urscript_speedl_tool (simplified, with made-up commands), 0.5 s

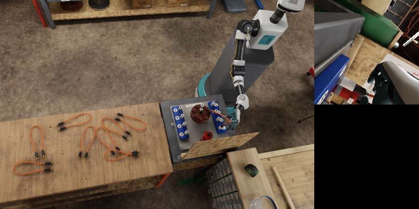R 603 1436 595, -91 20 -35, 36 -1 -93, 18, tips 17 24 107, 17 70 108, 6 43 70, -10 42 60, -21 39 55. Base. Camera 2387, 9 89 45, 100 -10 0

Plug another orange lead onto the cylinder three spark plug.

speedl(in_tool([-0.011, -0.001, -0.049, 0.00, 0.00, 0.00]), a=5)
rq_move(213)
set_thumb([0.000, 0.000, 0.000])
set_index([0.000, 0.000, 0.000])
set_middle([0.000, 0.002, 0.004])
set_ring([0.000, -0.006, 0.008])
set_little([-0.001, 0.002, 0.005])
set_base([0.000, 0.000, 0.000])
